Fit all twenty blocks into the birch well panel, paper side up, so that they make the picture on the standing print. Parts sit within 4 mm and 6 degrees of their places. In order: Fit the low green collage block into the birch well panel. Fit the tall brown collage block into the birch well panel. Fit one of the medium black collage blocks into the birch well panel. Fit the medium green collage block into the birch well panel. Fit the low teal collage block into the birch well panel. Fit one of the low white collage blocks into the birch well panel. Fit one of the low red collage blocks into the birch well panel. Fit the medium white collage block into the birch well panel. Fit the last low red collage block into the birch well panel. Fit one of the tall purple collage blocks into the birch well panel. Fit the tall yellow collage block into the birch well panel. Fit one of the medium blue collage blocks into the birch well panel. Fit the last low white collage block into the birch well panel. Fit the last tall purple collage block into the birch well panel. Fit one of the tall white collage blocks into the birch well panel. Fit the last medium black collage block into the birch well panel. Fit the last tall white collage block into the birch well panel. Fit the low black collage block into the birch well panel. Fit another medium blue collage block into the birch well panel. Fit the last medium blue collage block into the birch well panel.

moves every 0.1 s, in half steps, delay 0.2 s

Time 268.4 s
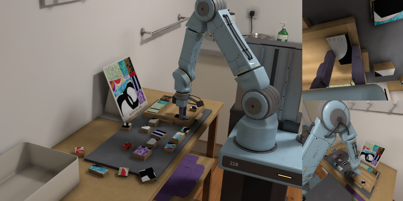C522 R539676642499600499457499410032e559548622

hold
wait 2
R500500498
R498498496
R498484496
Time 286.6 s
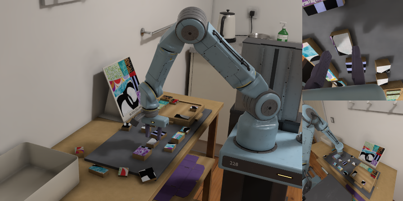C522 R503677593500600499411500546040e534557565

R500512502
R500506500500500500488
hold
hold
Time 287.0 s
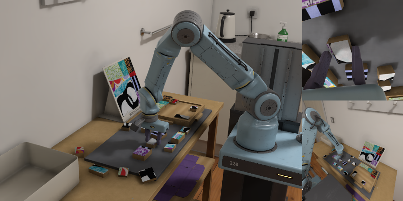C522 R503681593500600498411500546040e532559566

hold
hold
hold
R500500500500500500490
hold
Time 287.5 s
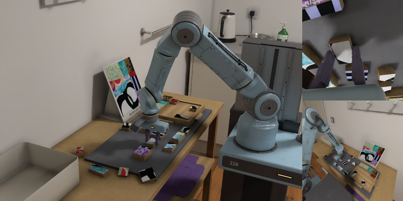C522 R503681593500600499411500546033e532559566

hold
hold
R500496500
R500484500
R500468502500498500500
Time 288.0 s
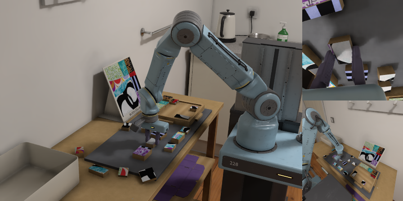C522 R503681593500600499411500546032e532559566

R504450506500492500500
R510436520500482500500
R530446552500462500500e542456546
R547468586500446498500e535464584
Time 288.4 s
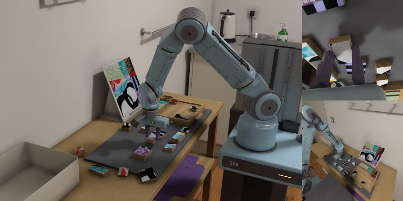C522 R503673594499600498409500542033e539552565

R555486602500438498500e529474598
R557494606500434500500
R557498604500434500500
R557498608502434500500
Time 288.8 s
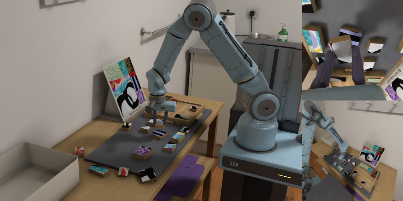C522 R513666612500600498400500502032e546546585

R557498607502434500500
R557500606500434500500
R559500609500432500500
R559498607502434500500
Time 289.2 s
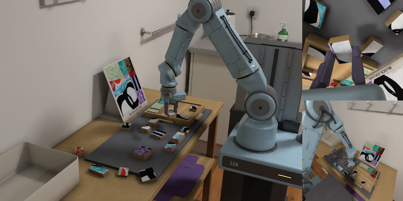C522 R525666636499600499411499454032e553545606

R557498605502438500500
R555502598500442500500
R549508584500460500500
R539512568500478500500
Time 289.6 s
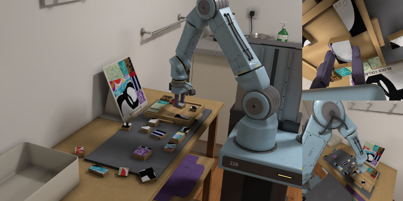C522 R538666659499600499443499418032e564547624

R524516542500490500500
R512518522
R504514508
hold
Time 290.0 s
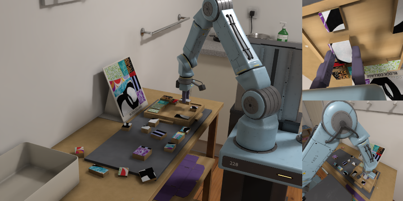C522 R545669672499600499457498410032e567551632

hold
hold
hold
R502504498502500498500
R502508498
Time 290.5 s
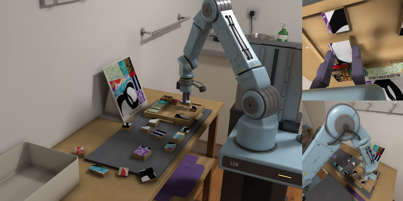C522 R545670673499600499457498410032e567551633

R500510500
R500510500
R500508500
R500508500
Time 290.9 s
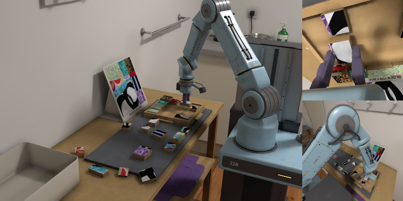C522 R545671673500600500457500410032e566552633

R500508500
R500510500
R500508500
R502508498
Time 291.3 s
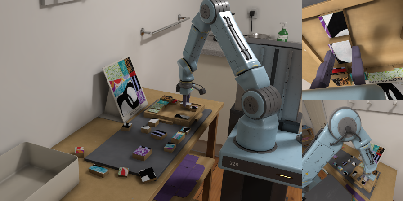C522 R545673672500600500457500410032e565553634

R502510498
R502510498
R502506498
hold
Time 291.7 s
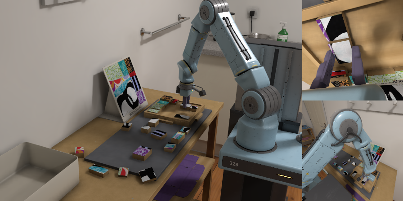C522 R545675672500600500457500410032e565554635

hold
R500502500498500500510
R500502500498500500506
hold
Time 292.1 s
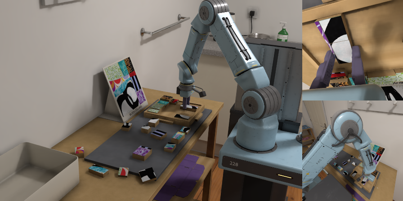C522 R546676672500600499457499410032e565554635

hold
R500498500
R500496498
R498484498
R498468498
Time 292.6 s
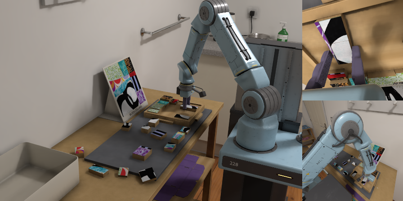C522 R546676672500600499457499410038e565554635

R490462480502500500500
R474468448
R459482416504496500500
R449492396506494498500
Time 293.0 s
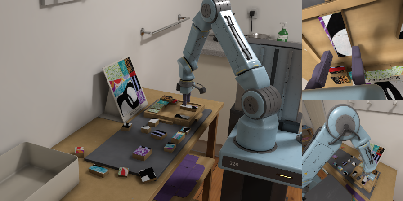C522 R544669669500600500457500410038e565549628

R447496388510492498500
R445498386512492498500e461484416
R447500386510492498500e467488422
R445500386510492498500e467492420
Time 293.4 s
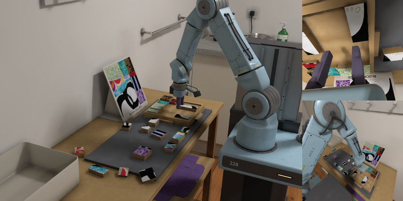C522 R533668646501600506461506408038e557544610

R445500386512492498500e469496416
R447502386512492498500e471500416
R449502390510492498500e473506416
R449500392510492496500e475508410
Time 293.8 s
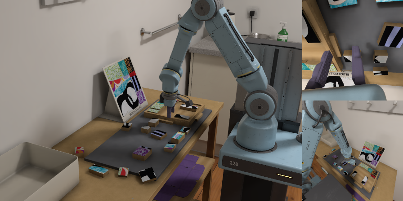C522 R522668621502599515467515407038e550543592

R449500394510494496500
R447500390510492496500
R445500388510492496500
R447502388512492496500
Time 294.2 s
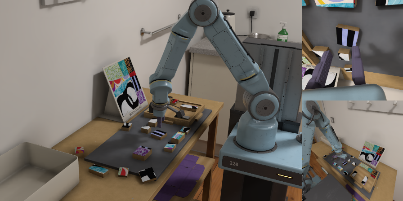C522 R511668597503597523473523406038e545546572

R445502386512492496500
R445502386510492496500
R445500388510492496500
R445500388512492496500
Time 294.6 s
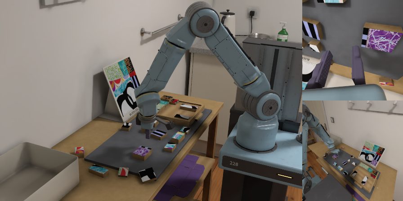C522 R500668572505595532480532407038e542552553

R445502386510492496500e481548438
R445504388508494496500
R449514400506496498500
R463536422
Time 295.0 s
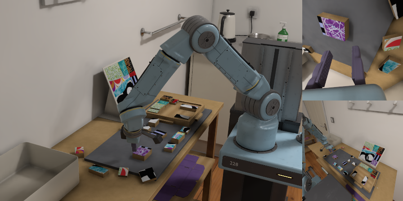C522 R488668547506592539486540409038e538562539

R474548450500498500500
R486544476
R496530494
R500514500
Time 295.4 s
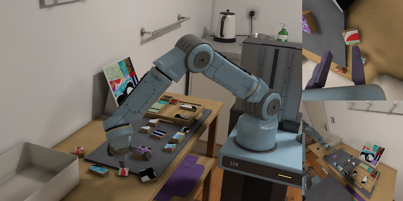C522 R481674532506591541488542410038e534572531

hold
hold
R502518510
R504536520
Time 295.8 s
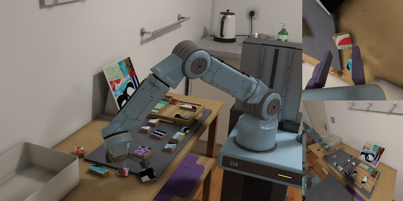C522 R481678531506591541488541410038e533575530

R502534518500502500500
R502520510
R500510504
R500504502500500500490
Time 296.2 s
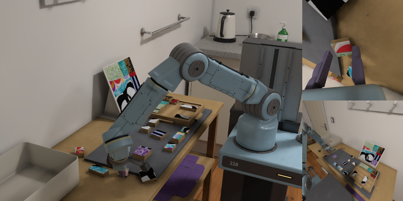C522 R481684534506591541487541410038e531578531

hold
hold
hold
hold
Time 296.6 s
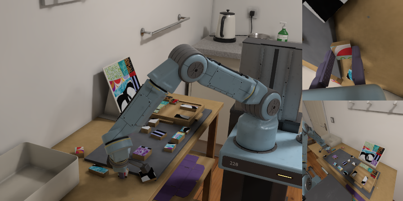C522 R481685535506591541487541410033e530578531

hold
R500500500500500500490
hold
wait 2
R500498500
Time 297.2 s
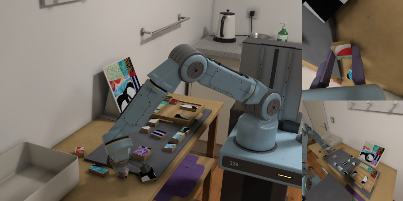C522 R481685535506591541487541410032e530578531

R500484496
R498464492
R500438496
R504424514498502500500
R518432556494504502500
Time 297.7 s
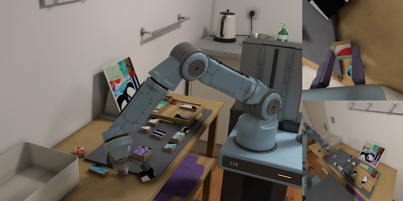C522 R481680534506591541487541410032e533574531

R529456596492506504500e521430570
R537478616490506504500
R539492620488508504500
R539498622488510504500
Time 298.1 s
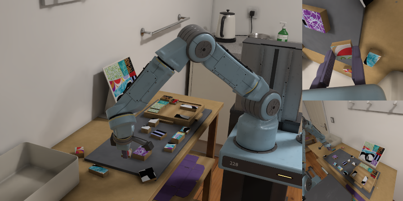C522 R484668545506593537484538409032e537562540

R539498622488510504500
R539498622488508504500
R539498624488508504500
R539500622488510504500
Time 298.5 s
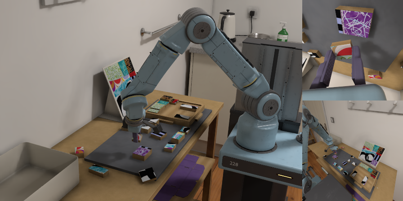C522 R493667575504596527476527407032e540551563

R539500622488510504500
R539498620488508504500
R537498622488508504500
R539500622488510504500
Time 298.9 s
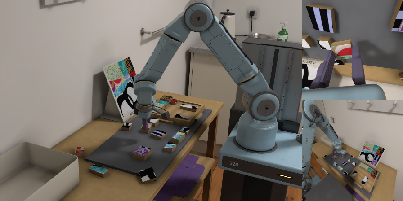C522 R501667602503598518470518406032e543547583

R539498622488510504500e535500612
R539498622488510502500e541504612
R539500622488510502500
R539500620488508502500
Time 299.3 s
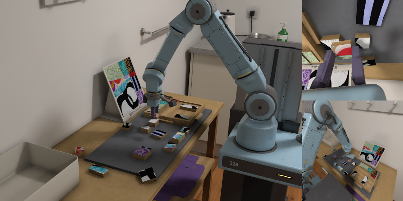C522 R509666629501600509463508408032e551547607

R541500618490508502500
R537506604494506502500
R529512584
R518518554
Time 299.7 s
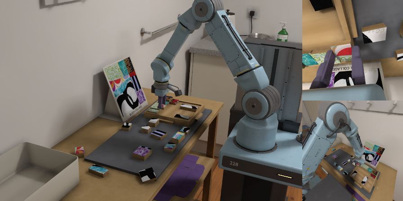C522 R518666655499600500457500410032e559551626

R510522530500500500500
R504514510
R502504502
hold
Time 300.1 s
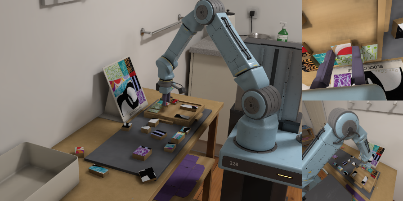C522 R521670665499600499457499410032e560555632

hold
hold
R500502500500500498500
R500506500
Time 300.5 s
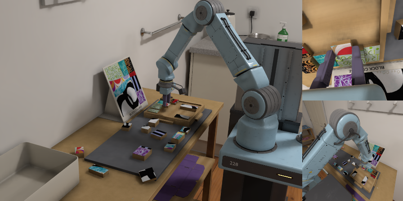C522 R521670665499600499457499410032e560555632

R498510500
R500512500
R500512500
R500510500
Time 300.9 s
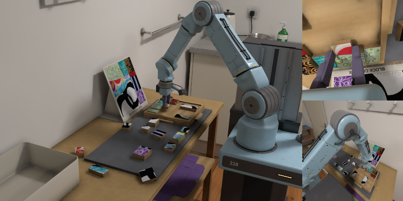C522 R521672665500600499457499410032e558556632

R500510500
R500512500
R498510500
R498508500
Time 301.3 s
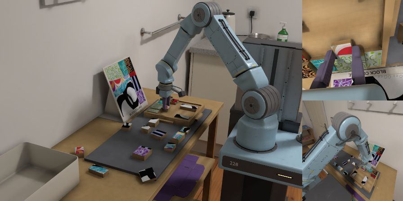C522 R521674665500600499457499410032e557557633

R498508500
hold
hold
R500502500
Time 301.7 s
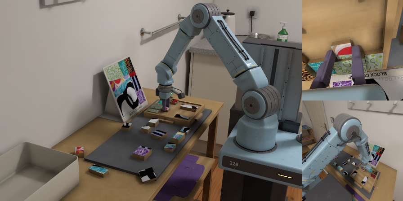C522 R521676665500600499456499410032e557558634

hold
hold
R500502500500498500510
R500502500500498500506
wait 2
R500498498
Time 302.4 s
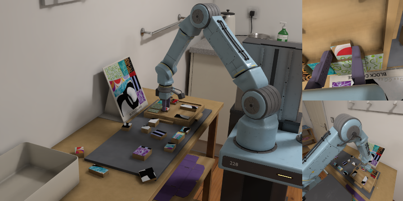C522 R521676665500600499457499410038e557559634

R498496498
R498484498
R500468500
R488462484
R462466458500498500500
